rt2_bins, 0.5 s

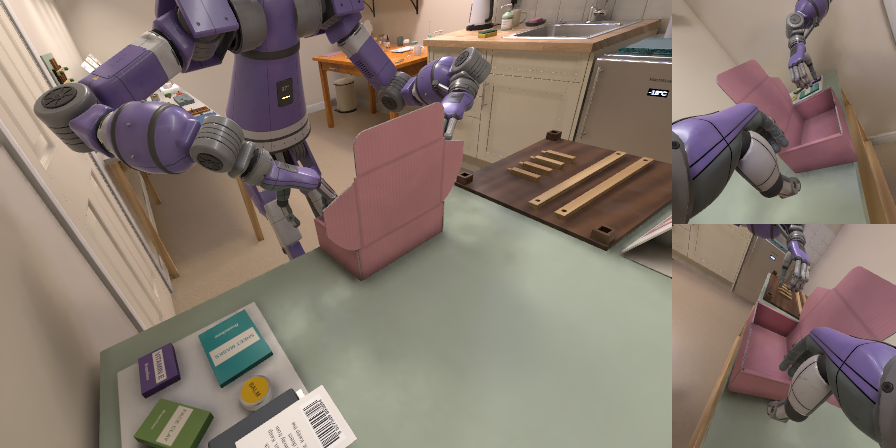R 407 -224 906, 4 8 -100, 42 90 9, 46, tips 15 16 124, 21 78 126, 4 77 126, -13 78 121. L 463 124 922, 9 -33 -94, -25 91 -34, 46, tips 15 -16 124, 21 -77 125, 4 -77 125, -13 -78 121. Base. Camera 901 -519 1261, -68 48 -56, 65 75 -14

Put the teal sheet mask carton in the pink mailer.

0 139 35 125 113 135 187 36 128 112 128 128 144 128 128 144 128 128 143 128 128 128 128 128 128 128 133 128 128 128 128 128 128 128 128 128 128 128 128 128 128 128
